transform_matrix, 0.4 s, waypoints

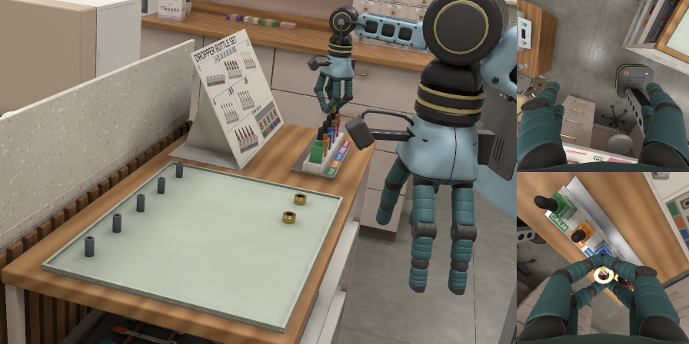R 249 -631 1002, 0 0 -100, 50 -87 0, 0, tips 19 -7 130, 19 5 128, -19 9 130, -19 -2 126. L 357 403 1162, 0 0 -100, 0 -100 0, 112, tips 19 66 131, 19 -66 131, -19 -66 131, -19 66 131. Base. Camera 585 973 1459, -10 -92 -38, -99 6 10
right matrix: 0.869 0.495 0.001 0.249 0.495 -0.869 0.003 -0.631 0.002 -0.002 -1.000 1.002; gripper: 0.000; thumb: 0.019 -0.007 0.130; index: 0.019 0.005 0.128; middle: -0.019 0.009 0.130; ring: -0.019 -0.002 0.126
left matrix: 1.000 0.001 -0.002 0.357 0.001 -1.000 0.001 0.403 -0.002 -0.001 -1.000 1.162; gripper: 0.112; thumb: 0.019 0.066 0.131; index: 0.019 -0.066 0.131; middle: -0.019 -0.066 0.131; ring: -0.019 0.066 0.131
base: 0.000 0.000 0.000

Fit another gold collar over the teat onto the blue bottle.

right matrix: 0.626 0.780 -0.002 0.249 0.780 -0.626 0.004 -0.631 0.001 -0.004 -1.000 0.964; thumb: 0.019 -0.003 0.129; index: 0.019 0.002 0.127; middle: -0.019 0.002 0.128; ring: -0.019 0.002 0.128
left matrix: 1.000 0.000 -0.001 0.358 0.000 -1.000 0.001 0.404 -0.001 -0.001 -1.000 1.162
